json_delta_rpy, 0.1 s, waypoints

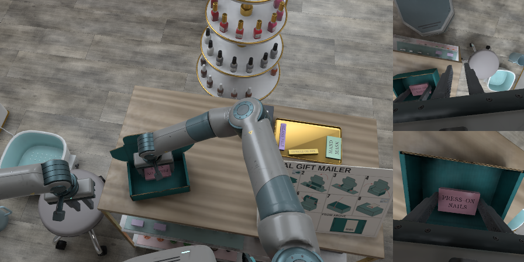R 572 21 39, 7 0 -100, 3 100 0, 98. L 432 256 215, 0 0 -100, 5 100 0, 30. Base. Camera 34 -37 1339, 46 -8 -88, -20 -98 -1

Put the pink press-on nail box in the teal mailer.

{"right": {"position": {"x": 0.0, "y": -0.6, "z": -18.2}, "rotation": {"roll": 0.1, "pitch": -0.3, "yaw": 0.1}, "grip": 0.80}, "left": {"position": {"x": 0.0, "y": -0.6, "z": 0.3}, "rotation": {"roll": -0.4, "pitch": -0.1, "yaw": -0.4}}, "base": {"forward": 0.1, "left": -0.4, "turn_left": 0.0}}
